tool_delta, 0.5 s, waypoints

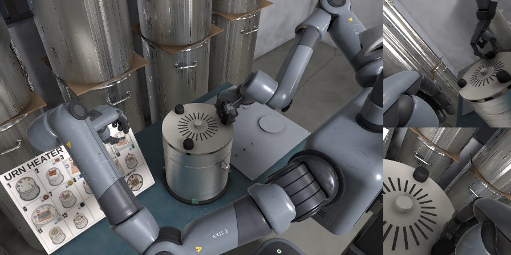R 114 704 755, 0 100 0, -47 0 88, 24, tips 17 26 123, 25 67 124, 6 67 124, -13 42 57. L -196 619 597, 18 94 30, -49 35 -80, 20, tips 17 -29 123, 25 -65 125, 6 -65 124, -14 -66 121. Base. Camera 991, 0 70 71, 100 0 0

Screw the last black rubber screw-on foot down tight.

R501501501501499452506t500498500i500504500m500504500r500500500 L500499500500500500501t500501500i500500500m500500500r500500500 B500500500
